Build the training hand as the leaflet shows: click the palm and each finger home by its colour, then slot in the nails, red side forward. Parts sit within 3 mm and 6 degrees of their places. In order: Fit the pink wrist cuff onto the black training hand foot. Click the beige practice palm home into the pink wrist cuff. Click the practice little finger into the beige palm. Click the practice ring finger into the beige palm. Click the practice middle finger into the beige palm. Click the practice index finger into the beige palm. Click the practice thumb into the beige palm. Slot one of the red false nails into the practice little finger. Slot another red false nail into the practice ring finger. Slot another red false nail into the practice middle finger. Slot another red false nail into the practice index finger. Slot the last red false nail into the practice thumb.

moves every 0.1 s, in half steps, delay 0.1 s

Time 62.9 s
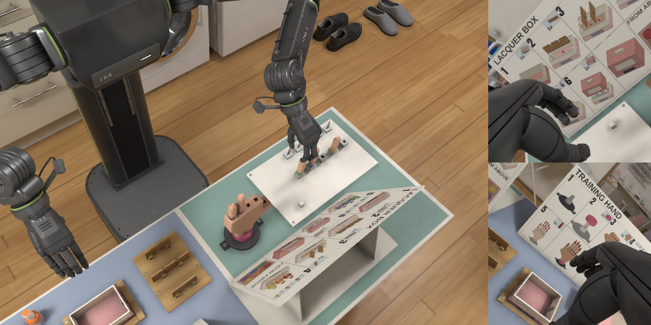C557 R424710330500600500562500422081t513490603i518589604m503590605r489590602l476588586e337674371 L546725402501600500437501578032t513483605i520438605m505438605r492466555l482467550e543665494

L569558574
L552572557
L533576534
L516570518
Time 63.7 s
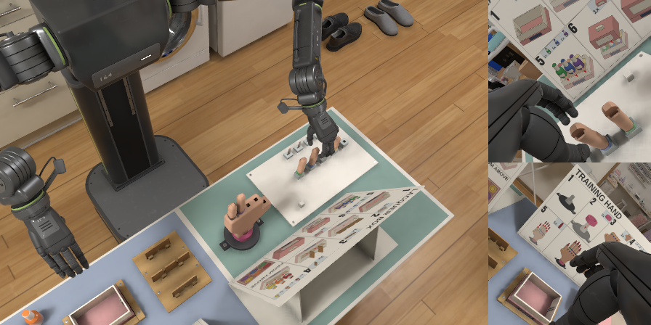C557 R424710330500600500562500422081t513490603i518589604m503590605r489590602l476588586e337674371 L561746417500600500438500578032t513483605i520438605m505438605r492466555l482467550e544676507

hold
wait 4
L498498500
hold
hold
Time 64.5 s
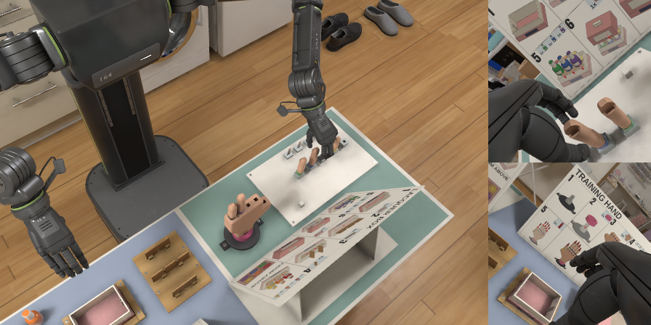C557 R424710330500600500562500422081t513490603i518589604m503590605r489590602l476588586e337674371 L561748417500600500438500578032t513483605i520438605m505438605r492466555l482467550e544677506

L498498501
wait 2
Lt500497500i500502500m500503500
Lt500495500i500504500m500505500
Lt500495500i500504500m500505500
Lt500495500i500504500m500505500
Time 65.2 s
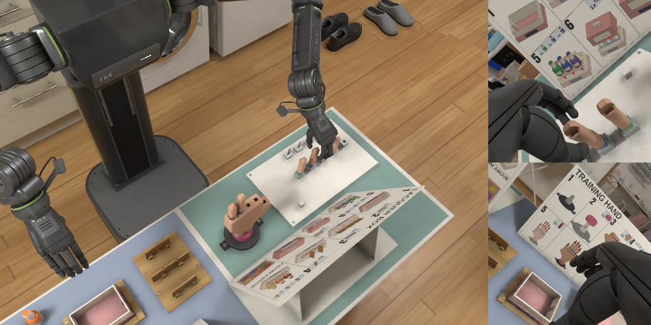C557 R424710330500600500562500422081t513490603i518589604m503590605r489590602l476588586e337674371 L561748417500600500438500578028t513481605i520440605m505441605r492466555l482467550e544677506

Lt500496500i500504500m500505500
Lt500496500i500504500m500505500
Lt500496500i500504500m500505500
Lt499495500i500504500m500506500
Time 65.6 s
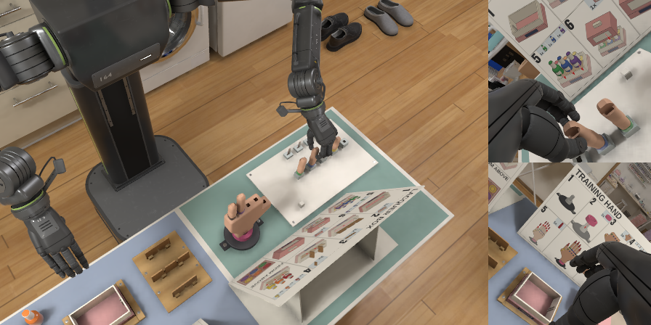C557 R424710330500600500562500422081t513490603i518589604m503590605r489590602l476588586e337674371 L561748417500600500438500578017t513476605i520445605m505447606r492466555l482467550e544677506

Lt499500499i500504500m500500499
Lt500500499i499505500
Lt501491498i499502500m500505498
Lt502483495i499504498m500509497r500500498l500500498
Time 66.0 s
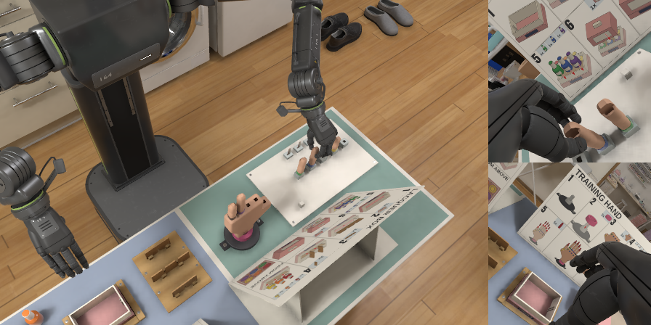C557 R424710330500600500562500422081t513490603i518589604m503590605r489590602l476588586e337674371 L561748417500600500438500578016t513476605i520449605m505448605r492466555l482467550e544677506

L500496502t502478493i499506497m500511496l501500498
L498480501t502480493i499508497r500500498
L498458501r500500498l501499498e498482508
L498428501r500500498e496468509
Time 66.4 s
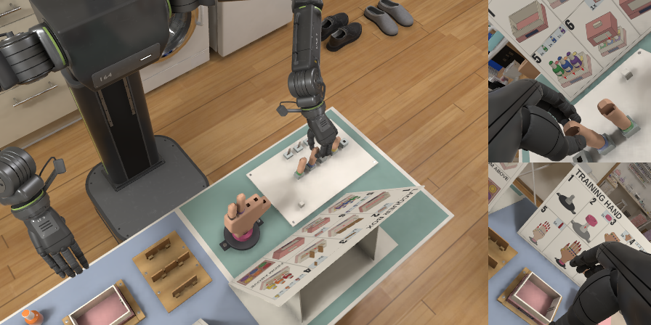C557 R424710330500600500562500422081t513490603i518589604m503590605r489590602l476588586e337674371 L561747417500600500438500578012t513473604i520448605m506449606r492466553l482467548e544677506

L498402501r500500498l500500498e494464517
L491386494e494464509
L478384480m498511495r500500498l500500498e495460495
L459398456e497454460
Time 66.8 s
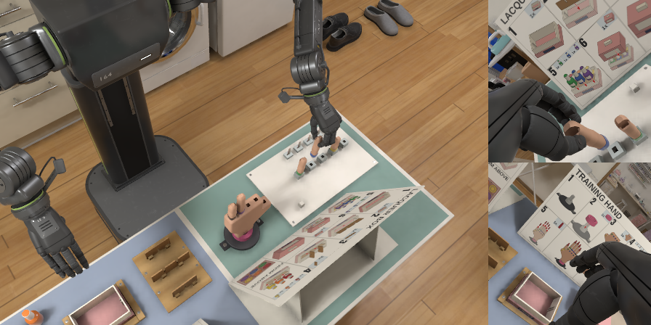C557 R424710330500600500562500422081t513490603i518589604m503590605r489590602l476588586e337673371 L560732416501600500438501578012t513473604i520448605m506449606r492466551l482467546e543671509

L439420435
L424440419r500499498l500499498
L416454411
L413460408e485460396
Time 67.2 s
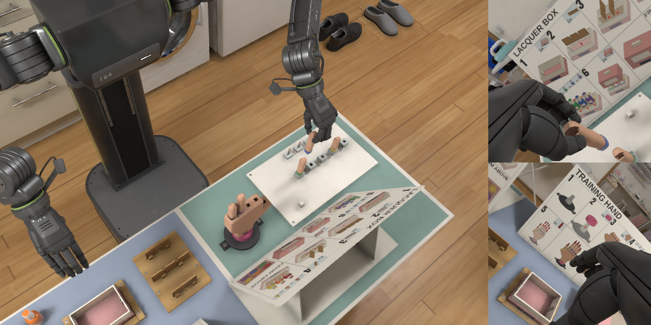C557 R424710330500600500562500422081t513490603i518589604m503590605r489590602l476588586e337673371 L551717406501600500438500578012t513473604i520448605m505449606r492466549l482466544e543664500

L413462408e478462392
L415462408r500499499l500499499e470464392
L413464408e463468393
L412468410e457472395
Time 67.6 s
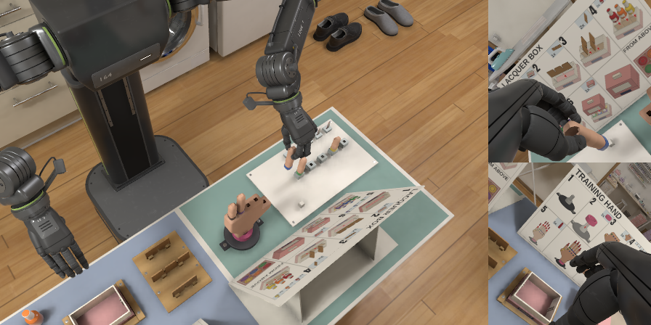C557 R424710330500600500562500422081t513490603i518589604m503590605r489590602l476588586e337673371 L536710389500600500438500578012t513473604i520448605m505449605r492465548l482465543e539657481

L412472412
L416486421
L423500433
L443518454
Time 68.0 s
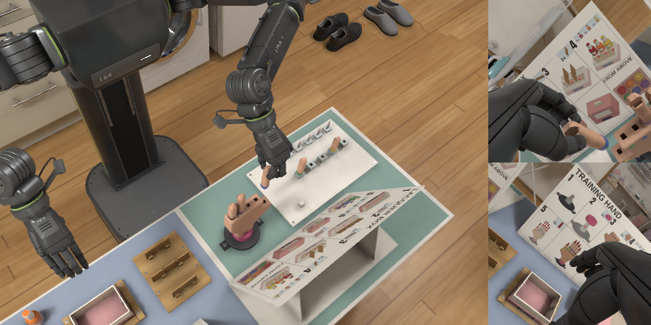C557 R424710330500600500562500422081t513490603i518589604m503590605r489590602l476588586e337673371 L521705373500600501438500578012t513473604i520448605m505449605r492464547l482465542e531653463

L465528475t501482494m500511495
L485522492
L494512501
hold
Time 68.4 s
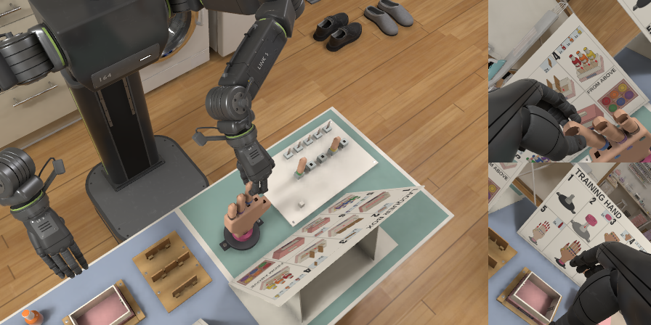C557 R424710330500600500562500422081t513490603i518589604m503590605r489590602l476588586e337673371 L513709366501600500438500578012t513473605i520448605m506449605r492464547l482465542e527654455

hold
hold
L501498502
hold
L503502503500504498500
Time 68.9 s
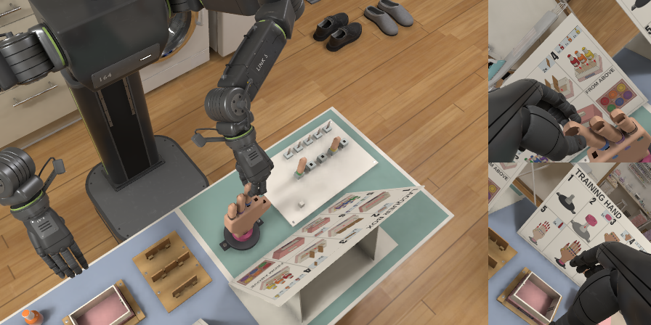C557 R424710330500600500562500422081t513490603i518589604m503590605r489590602l476588586e337674371 L513710366501600500438500578012t513473605i520448605m506449605r492464547l482465542e527655455

L503504503502506499500
L503508503e497500495
L501512502500502498500
L501516504
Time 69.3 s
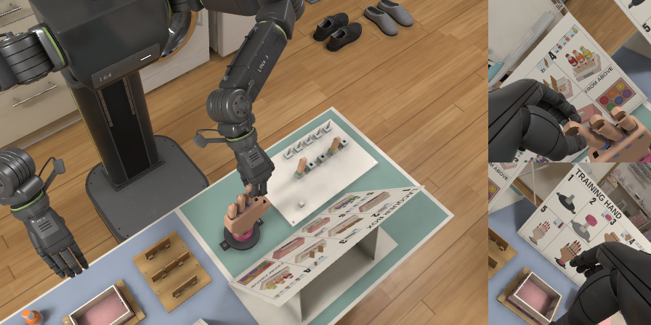C557 R424710330500600500562500422081t513490603i518589604m503590605r489590602l476588586e337674371 L514711366501600501440500580012t513473605i520448605m506449605r492464547l482465542e527655455

L499520504
L499522504
L501522502
L501524502
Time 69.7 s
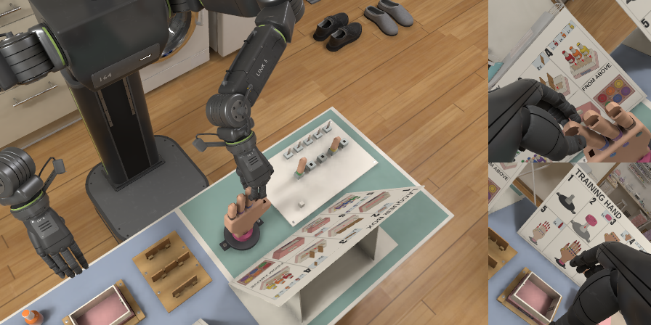C557 R424710330500600500562500422081t513490603i518589604m503590605r489590602l476588586e337674371 L514714366502600501440501580012t513473605i520448605m506449605r492464547l482465542e527656454

L501526504
L501526502
hold
L502514500t501481493m499510496
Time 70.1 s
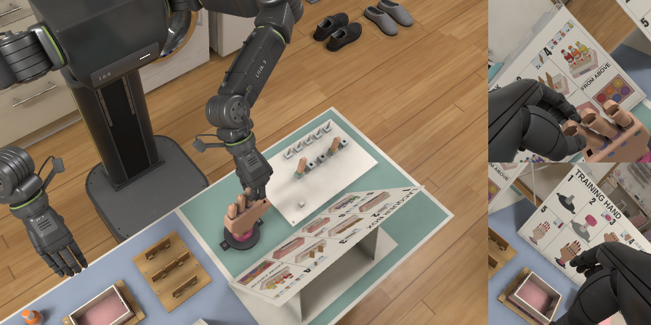C557 R424710330500600500562500422081t513490603i518589604m503590605r489590602l476588586e337673371 L513716366502600500440501580012t513473605i520449605m506449605r492464547l482465542e528657454

L501500502
L501492502
L501486502
L501486502
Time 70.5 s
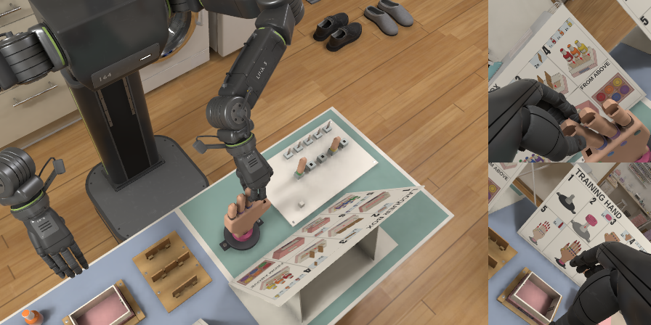C557 R424710330500600500562500422081t513490603i518589604m503590605r489590602l476588586e338673371 L514716366502600501440500580012t513474605i520449605m505450605r492464547l482465542e528657454

L501486502500500500500
hold
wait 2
Lt501490497i499504499m500505498
Lt500499500i500501500m500501500
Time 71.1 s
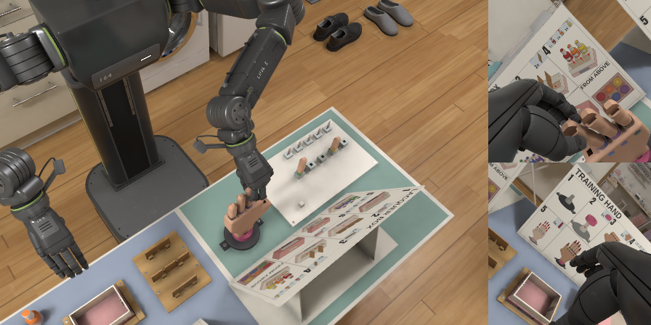C557 R424710330500600500562500422081t513490603i518589604m503590605r489590602l476588586e337674371 L514716366502600502440500580012t513474605i520449605m505450605r492464547l482465542e528657454

Lt500501500i500499500m500499500
Lt500501500i500498500m500498500
Lt500501500i500497500m500498500
Lt500502500i500497500m500497500
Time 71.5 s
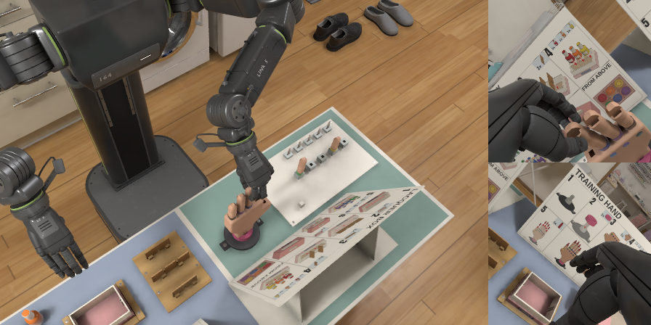C557 R424710330500600500562500422081t513490603i518589604m503590605r489590602l476588586e337674371 L514714366502600501440500580016t513476605i520447605m505448606r492464547l482465542e528656454

Lt500507499i500492500m500491499r500500502l500501503
Lr500501503
Lr500502506l501502505
Ll500501502
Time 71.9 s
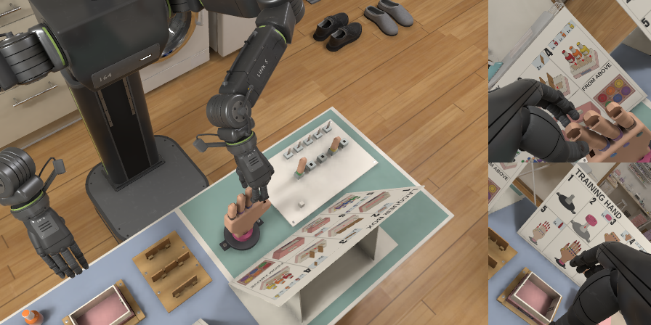C557 R424710330500600500562500422081t513490603i518589604m503590605r489590602l476588586e337673371 L514714366502600501440500580029t513482604i520440605m505441605r492465549l481466544e528656454

Lr500500503l501502503
Lr500500502
L501486504
L504464507t500499500r500500502l500500501
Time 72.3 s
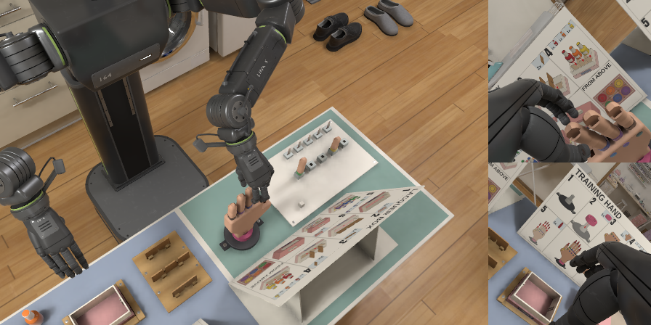C557 R424710330500600500562500422081t513490603i518589604m503590605r489590602l476588586e337674371 L514714366502600501440500580033t513484604i520439605m505438605r492466554l482468548e528656454

L514454518e503476521
L529466535
L547496556l500499501
L565528575500500502500
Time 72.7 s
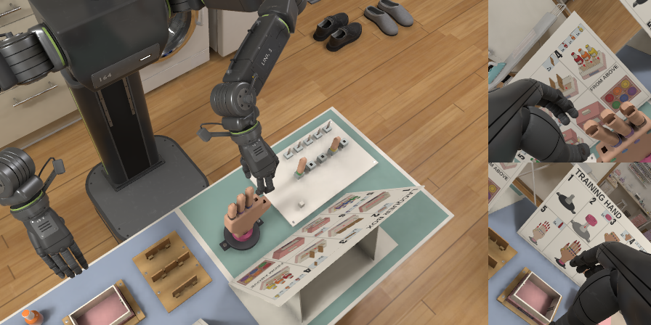C557 R424710330500600500562500422081t513490603i518589604m503590605r489590602l476588586e337674371 L517708370502600501440500580032t513483604i520439605m505438605r492466555l482468549e529653458

L574550587500498502500
L577562592e547532589
L577564594500498502500e540532591
L577564594
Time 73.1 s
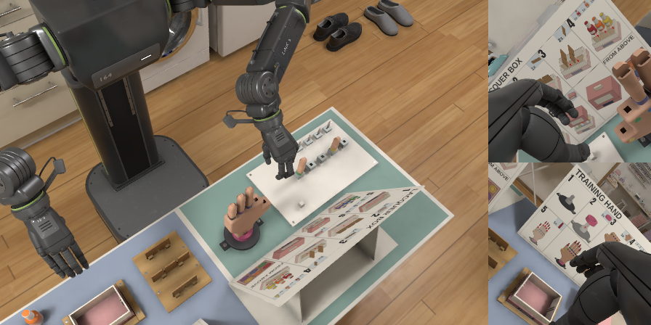C557 R424710330500600500562500422081t513490603i518589604m503590605r489590602l476588586e337674371 L530717384501600500439501580032t513483604i520439605m505438605r492466555l482467550e537657472

L577564594500498502500
L579564592
L574570587500498500500e515540584
L564582577500498500500
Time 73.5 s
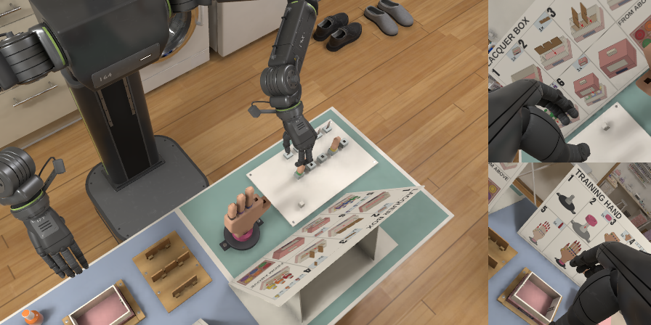C557 R424710330500600500562500422081t513490603i518589604m503590605r489590602l476588586e337674371 L543728400500600500439500579032t513483604i520439605m505438605r492466555l482467550e543665490

L548586556
L529582535
L514570518
L504560507
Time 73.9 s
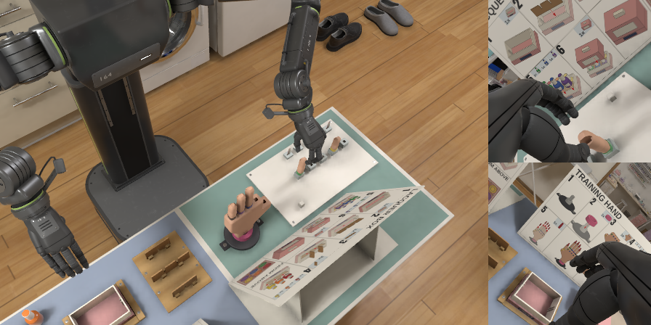C557 R424710330500600500562500422081t513490603i518589604m503590605r489590602l476588586e337674371 L552743409500600500438500579032t513483604i520439605m505438605r492466555l482467550e544672499

L500542502
L498524501
L498508501
hold
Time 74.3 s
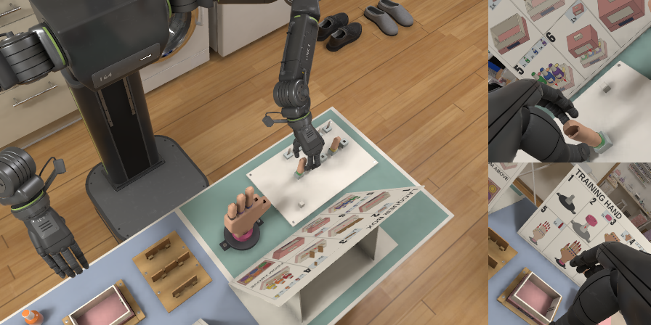C557 R424710330500600500562500422081t513490603i518589604m503590605r489590602l476588586e337673371 L552750410500600500438500579032t513483604i520439605m505438605r492466555l482467550e545676498

hold
Lt499498500i499503500m500502500
Lt499496500i499505500m500504500
Li500505500m500504500
Lt500496500i500505500m500504500
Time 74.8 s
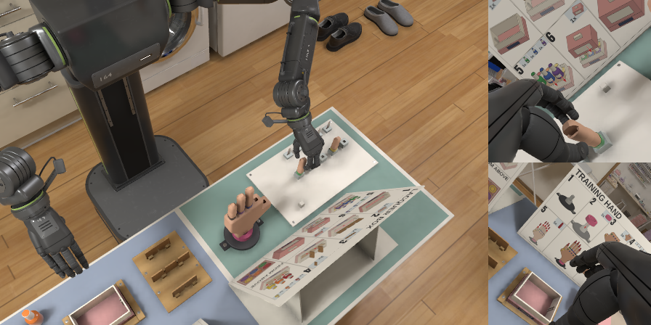C557 R424710330500600500562500422081t513490603i518589604m503590605r489590602l476588586e337673371 L552750410501600500438500579026t512480604i520442605m505441605r492466555l482467550e545676498

Lt500497500i500505500m500504500
Lt500497500i500505500m500504500
Lt500497500i500505500m500504500
Lt500497500i500505500m500504500
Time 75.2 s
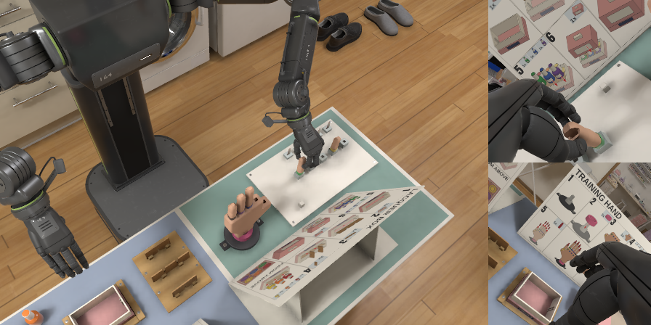C557 R424710330500600500562500422081t513490603i518589604m503590605r489590602l476588586e337673371 L552750410501600500438500579017t512477604i520448606m505446605r492466555l482467550e545676498

Lt500501500i500501499m500504500
Li500500499m500505500
Lm500503500
Lt501491498i499505499m500501499
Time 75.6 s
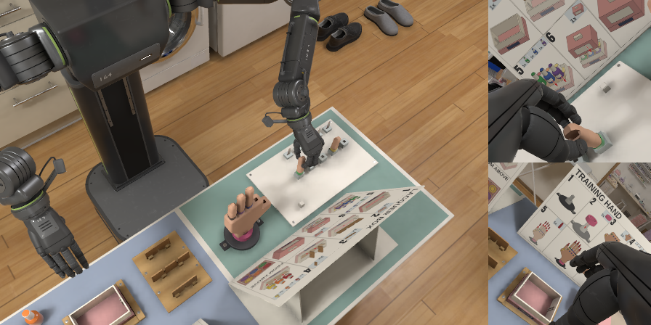C557 R424710330500600500562500422081t513490603i518589604m503590605r489590602l476588586e337673371 L552750410501600500438500579016t512478604i520449605m505450605r492466555l482467550e545676498

Lt501484496i499508498m500503498r500500497l500500498
Ll501500498
L500496502t501487497m500505498
L500478502m499506497r500500498l501500498
